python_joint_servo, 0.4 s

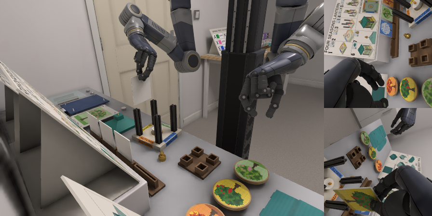R joints -48 16 63 121 32 -114 -101, 394 -130 1020, 46 2 -89, -6 100 0, 0, tips 16 40 124, 24 53 125, 7 53 125, -10 42 56, -22 42 51. L joints 7 -15 26 129 45 -83 -85, 360 259 986, 42 21 -88, -58 81 -8, 22, tips 15 -28 124, 23 -65 125, 6 -65 125, -10 -40 66, -21 -39 60. Torso joints 685. Base. Camera 814 391 1204, -63 -65 -42, -69 72 -6
right.servo_j([-0.832, 0.283, 1.104, 2.119, 0.562, -1.996, -1.769])
right.gripper.move(0.000)
right.move_thumb(0.016, 0.040, 0.124)
right.move_index(0.024, 0.053, 0.125)
right.move_middle(0.007, 0.053, 0.125)
right.move_ring(-0.010, 0.042, 0.056)
right.move_little(-0.022, 0.042, 0.051)
left.servo_j([0.120, -0.267, 0.457, 2.258, 0.790, -1.449, -1.491])
left.gripper.move(0.022)
left.move_thumb(0.015, -0.028, 0.124)
left.move_index(0.023, -0.065, 0.125)
left.move_middle(0.006, -0.065, 0.125)
left.move_ring(-0.010, -0.040, 0.066)
left.move_little(-0.021, -0.039, 0.060)
torso.move(0.685)
base.move(0.000, 0.000, 0.000)

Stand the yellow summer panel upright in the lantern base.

right.servo_j([-0.559, 0.204, 0.828, 2.111, 0.679, -2.003, -1.728])
right.move_thumb(0.017, 0.055, 0.119)
right.move_index(0.022, 0.045, 0.122)
right.move_middle(0.006, 0.046, 0.122)
right.move_ring(-0.010, 0.041, 0.057)
left.servo_j([0.120, -0.266, 0.459, 2.258, 0.791, -1.451, -1.491])
left.move_thumb(0.015, -0.029, 0.125)
left.move_index(0.023, -0.066, 0.125)
left.move_middle(0.006, -0.066, 0.125)
left.move_ring(-0.010, -0.040, 0.067)
